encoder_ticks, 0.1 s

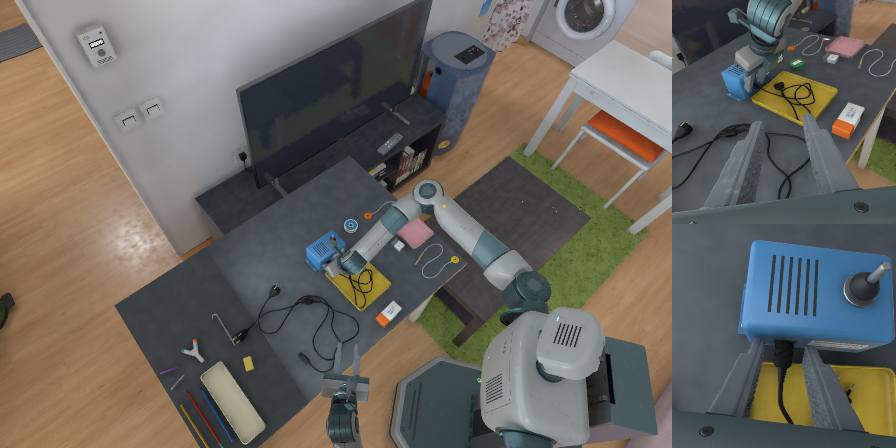R joints 89 45 -110 102 -125 76 105, 693 -356 791, 38 -31 -87, -63 -78 1, 40. L joints 43 26 -25 120 -96 80 -18, 549 11 1001, 12 -87 -47, -99 -14 1, 40. Torso joints 637. Camera 549 361 2287, 10 -51 -85, -97 -24 4
3064,2564,796,3203,624,2911,3242,40,2532,2341,1769,3415,957,2962,1847,40,637

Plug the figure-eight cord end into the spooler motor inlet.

3064,2562,796,3202,624,2911,3242,40,2532,2341,1768,3415,956,2962,1846,40,637
